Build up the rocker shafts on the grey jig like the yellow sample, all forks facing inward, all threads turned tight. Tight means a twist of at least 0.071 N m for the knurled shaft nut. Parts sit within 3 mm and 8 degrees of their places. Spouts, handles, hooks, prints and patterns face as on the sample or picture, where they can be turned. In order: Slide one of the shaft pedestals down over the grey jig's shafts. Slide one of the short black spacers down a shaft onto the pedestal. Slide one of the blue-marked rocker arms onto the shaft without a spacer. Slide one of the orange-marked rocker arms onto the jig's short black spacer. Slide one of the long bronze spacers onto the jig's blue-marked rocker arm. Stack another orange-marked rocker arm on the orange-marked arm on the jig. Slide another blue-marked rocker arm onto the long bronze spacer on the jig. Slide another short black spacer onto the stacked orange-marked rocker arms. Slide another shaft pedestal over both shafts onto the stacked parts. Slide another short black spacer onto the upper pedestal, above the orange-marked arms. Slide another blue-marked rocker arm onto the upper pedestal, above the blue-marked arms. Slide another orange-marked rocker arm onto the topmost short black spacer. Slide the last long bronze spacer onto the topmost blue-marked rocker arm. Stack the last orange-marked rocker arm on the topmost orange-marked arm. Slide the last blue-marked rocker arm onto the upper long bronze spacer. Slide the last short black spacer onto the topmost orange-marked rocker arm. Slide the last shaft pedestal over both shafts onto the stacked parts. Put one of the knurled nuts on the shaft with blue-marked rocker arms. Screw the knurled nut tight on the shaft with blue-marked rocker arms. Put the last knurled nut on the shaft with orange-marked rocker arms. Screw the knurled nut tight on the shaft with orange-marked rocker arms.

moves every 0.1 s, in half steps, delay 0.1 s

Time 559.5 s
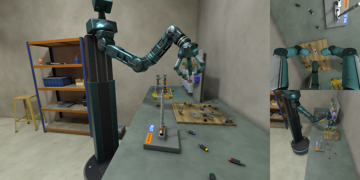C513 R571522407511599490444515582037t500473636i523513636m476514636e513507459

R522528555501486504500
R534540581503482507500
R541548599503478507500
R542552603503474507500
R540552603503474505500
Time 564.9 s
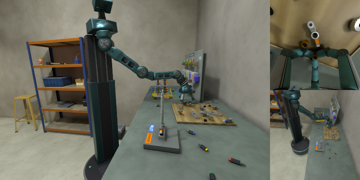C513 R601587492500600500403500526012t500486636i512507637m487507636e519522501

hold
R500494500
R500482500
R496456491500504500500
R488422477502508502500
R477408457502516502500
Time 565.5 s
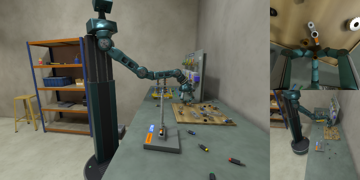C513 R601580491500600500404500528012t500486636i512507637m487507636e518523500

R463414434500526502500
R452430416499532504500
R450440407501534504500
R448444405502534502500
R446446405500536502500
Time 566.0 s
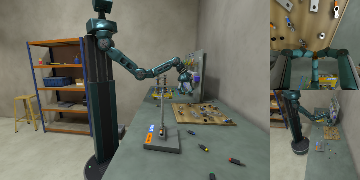C513 R590559471499600501414498551012t500486636i512507637m487507636e515525491

R444448406499536504500
R444448406499536504500
R444450406500536502500
R444450406500534502500
R442450406500534502500
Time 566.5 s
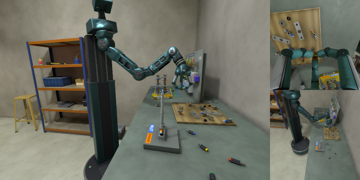C513 R576547448498600502434498575012t500486636i512507637m487507636e513523481

R442450408498536500500
R442452408498536500500
R442454408498534502500
R440454408500534500500
R437456409500536500500
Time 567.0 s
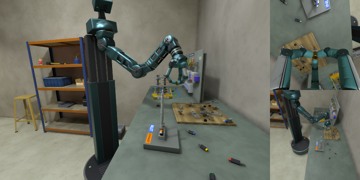C513 R560533422499600501462498592012t500486636i512507637m487507636e511516466

R434464406498536500500
R432472406498534500500
R436482415498530500500
R446494431498526500500
R462500454498518500500
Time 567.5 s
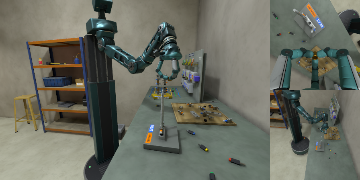C513 R543525397500600501493499600012t500486636i512507637m487507636e505508451

R483500481t500501500i497497498m502498499
hold
hold
R502500500
hold
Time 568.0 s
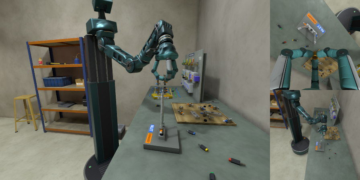C513 R538525392500600501501499600012t500486637i512507636m487507636e503507448

hold
hold
hold
R494506499
R487514494498500502500
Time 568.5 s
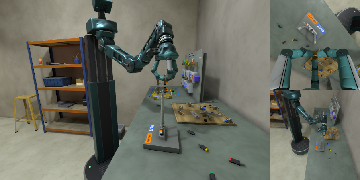C513 R538525391500600501501499600012t500486637i512507636m487507636e503507448

R481522490
R481526490
R489526494498500500500t500502499i498498498m502498499
R494522497
R498514500i498498498m502498498
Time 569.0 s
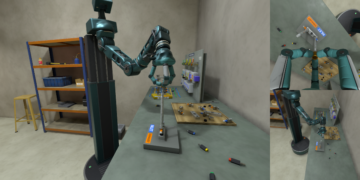C513 R534531389500600499501501600012t500486637i512507636m487507637e500511448

Ri498498498m502498498
hold
Ri498498499m502498499
Ri498498499m501498499
Ri498498499m501498499
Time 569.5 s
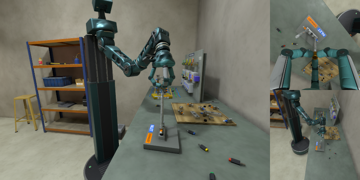C513 R534532389500600499501501600012t500486637i512507636m488507636e499513449

Ri498497498m502498499
Ri498497498m502498499
Ri498497498m502498499
Ri498497498m502498498
Ri498498498m502497498
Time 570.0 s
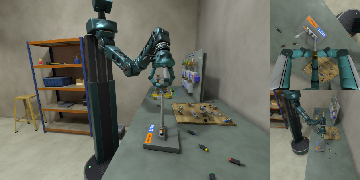C513 R534532389500600499501501600012t500486637i512507636m487507637e499513449

R500502500i498498498m502498498
R500506500502500502500i498498499m501498499
R500512500i498497499m501498499
R500514500i498497499m501498499
R500516500t500502498i498497498m502498498
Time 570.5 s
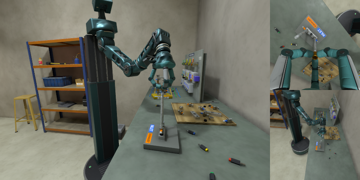C513 R534534389499600500501501600012t500486637i512507636m487507636e499513449

R500518500i498497498m502498498
R500516500i498497498m502498499
R500510500t500502499i498497498m502498499
R500504500i498497498m502498499
Ri498498498m502497498
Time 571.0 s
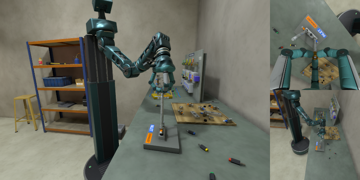C513 R534538389499600499501501600012t500486636i512507636m487507636e498515450

Ri498498498m502497498
Ri498498498m502497498
Ri498498499m502498499
Ri498497499m502498499
R500502500498500498500i498497499m502498499
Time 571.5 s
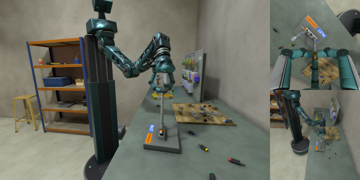C513 R534538389499600499501501600012t500486636i512507636m487507636e498515450

R500514500495500493500i498497498m502498498
R498526500492500486500i498497498m502497498
R498532500488500479500i498497498m502497498
R498532502483500472500i498498499m502498499
R500530502481500468500i498498499m502498499
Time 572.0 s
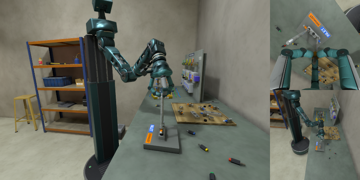C513 R534543389511599492501508600012t500486636i512507636m487507636e494522453

R500528500482500466500i498498499m502497498
R500530500482500466500t500502499i498497499m502497498
R500532500481500468500i497497498m502497498
R500542500484500475500i497497498m502497498
R500552500489500482500i497497498m503497498
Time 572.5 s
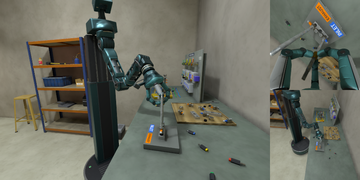C513 R534551389539589476506524597014t500486637i514508636m487508637e481538464

R502558500i497497499m503497498
R502558500i497497498m503497497
R502556500i497497498m503497497
R500552500i496496498m503497497
R500542500i496496499m502497498
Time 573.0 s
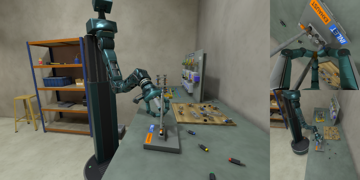C513 R535566389544585473508527596014t500486637i514508636m487507637e475544472

R500532500i496496499m502497498
R500522498i497497498m502497498
R502514498i496496498m502497498
Ri496496498m502497498
Ri496496499m502497498
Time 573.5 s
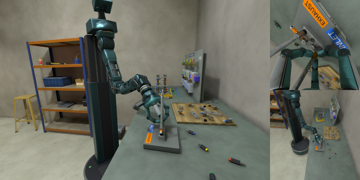C513 R534572389544585473508527596014t500485637i514508636m487508637e474545474

Ri496496499m502497498
Ri497496499m503497498
Rt500502498i497497499m502498498
R502502498t500501500i499499500m501499500
R502500498t500499500i501500500m499500500
R502498498t500499500i501501500m499501500
R500496498t500498500i502501500m498501500
R500494500t500497500i502501500m497501500
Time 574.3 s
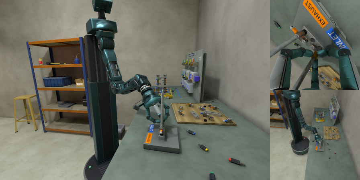C513 R535572389544585473508527596017t500484637i515509637m486508637e474545474

R500490500t500494500i505503500m495503500
R500474500t500490500i508505500m492505500
R500454500t500492499i506503500
R500430500
R500412500502500502500
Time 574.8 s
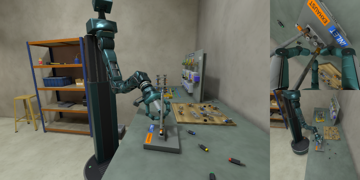C513 R535566389544585473508527596034t500474637i522513637m479512637e475544472

R500412498512500521500
R502422498525500543500
R505432495531500554500
R505440493535500555500
R502424498527498542500
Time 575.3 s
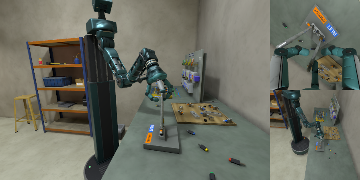C513 R534545389521597485503514599037t500474636i523513637m477513637e489529458

R503406507516496525500
R522416535508488514500
R546442561503478505500
R565488579500470500500
R570528584500468500500
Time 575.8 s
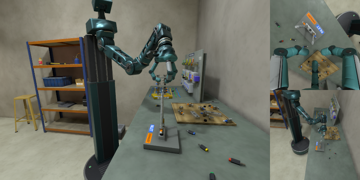C513 R540525398499600499489500599037t500473636i523513637m477513637e505511453

R570550584502468500500
R566556581502468500500
R562560581500470498500
R560562580500470498500
R560566580500470498500
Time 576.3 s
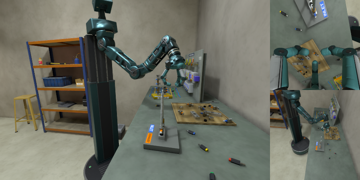C513 R557538418499600499463500593037t500473636i523513637m477513637e508520465

R559572576500472498500
R556578571502474498500
R551584566502476500500
R539596552500480498500
R529604540500484498500
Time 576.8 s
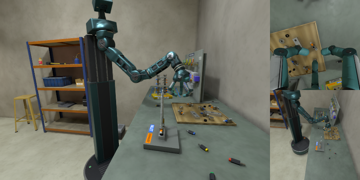C513 R574561440499600500439499579037t500473636i523513637m477513637e507528480

R514594521
R505574505
R500544498
hold
hold
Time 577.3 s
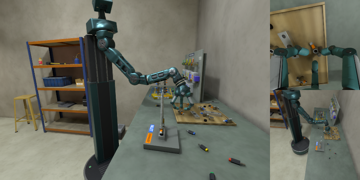C513 R577580444499600500435499576037t500473636i523513637m477513637e505531483

R498498500
hold
R500500500500498500500
hold
hold
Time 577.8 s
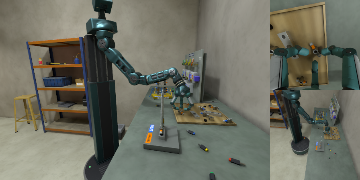C513 R577580444500600500435500576037t500473636i523513637m477513637e505531483

R500506500
R500514500
R498522498
R500524498498498498500
R500522498
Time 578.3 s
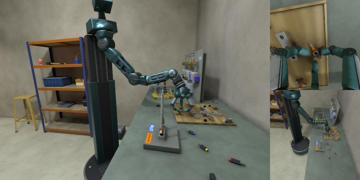C513 R577583444499600500434500575037t500473636i523513637m477513637e505532483

R500516500
R500508500
R500504500
hold
hold
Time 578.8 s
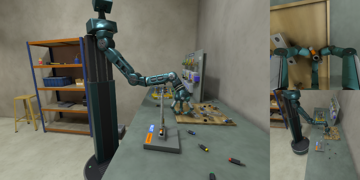C513 R577587444500600500434501575037t500473636i523513637m477513637e504532483

Rt500504500i497498500m503498499
Rt500509500i493496500m508495499
Rt500512500i489494500m511494500
Rt500501499i498499499m502499499
Rt500498500i499499500m501499500
Ri499499500m501499500
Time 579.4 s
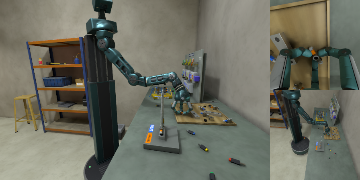C513 R577587444500600500434501575019t500482637i516509637m485509637e504532483

Rt500501499i495497498m504498498
Rt500502499m504498498
hold
hold
Rm502499499
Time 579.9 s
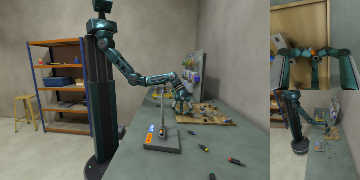C513 R577587444500600500434501575019t500481636i515509636m486508636e504532483

hold
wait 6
R500498500
R500488500
R500472498
R498436489500502500500
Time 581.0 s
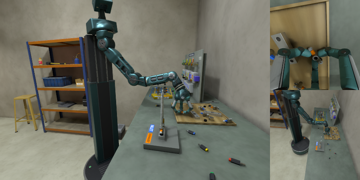C513 R577585444500600500434501575019t500481636i515509636m486508636e504532483

R494404477498504498500
R490396455497508495500
R483406436497512493500
R480412421497516493500
R477420414495518493500
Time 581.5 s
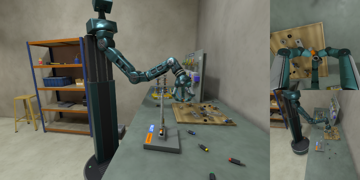C513 R574561433505600497440505580019t500481636i515509636m486508636e506529478

R473424414495518493500
R467426415495516493500
R465424416497516495500m502499500
R461424415498518498500
R456428417500518500500
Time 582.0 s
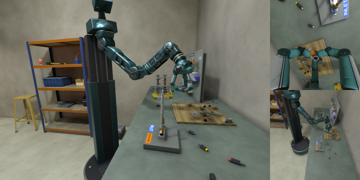C513 R566540409510599493454511588019t500481636i515509636m486508636e507520464

R450432418502518502500
R440442420503520505500
R427456422505522505500
R416474424507522507500
R411488429509520508500
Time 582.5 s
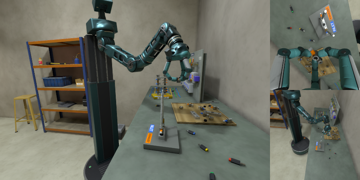C513 R550525387506600495471507596019t500481636i515509636m486508637e505506449

R421500441509516508500
R437506456507512507500
R466504477503508505500
R491500494m502499498
hold
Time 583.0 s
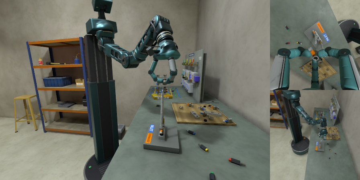C513 R533525375500600501483499598019t500481636i515509636m486508637e498500439

hold
hold
Rm502500499
hold
hold
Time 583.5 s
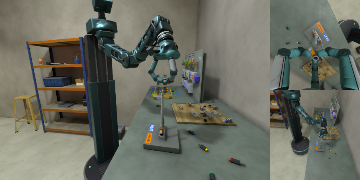C513 R533525375499600500483500598019t500481636i515509636m486508636e498500439

R495506495500500498500
R487514492500502498500
R484522489499502496500
R484526487499502496500
R487526492500502498500
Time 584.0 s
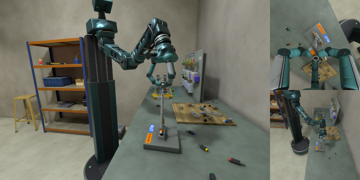C513 R531528373502600500484500599019t500481636i515509636m486508636e496502439

R494522497
R500514500
hold
hold
hold
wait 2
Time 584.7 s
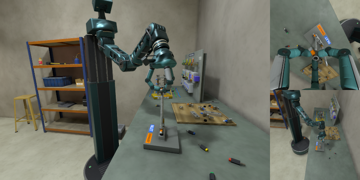C513 R530532372502600500484500599019t500481636i515509636m486508636e494504439

Rm501500500
Rm501500500
hold
Rm502500499
Rm502500499
R498502500m502500499
R498506500m502500499
R500512500m502500499
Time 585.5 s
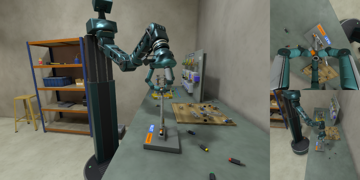C513 R530532372502600500484500599019t500481636i515509636m486508636e494504439

R500516500m502500499
R500516502m502500499
R500516502m502500499
R500514500m502500499
R500512500m502500499
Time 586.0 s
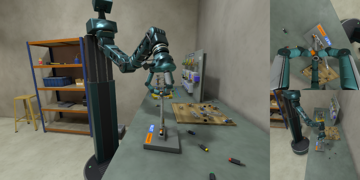C513 R530536372502600500484500599019t500481636i515509636m486508636e493506440

Rm502500499
Rm501500499
hold
hold
R500512500497500493500m502500500
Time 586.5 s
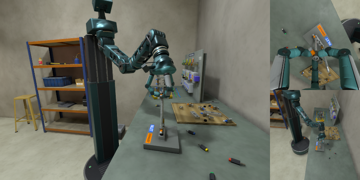C513 R530538372502600500484500599019t500481636i515509636m486508636e493507440

R500526500495500485500m502500500
R498532500495500475500m502500500
R498530500492500466500m502500499
R498526500490500464500m502500499
R498526500490500464500
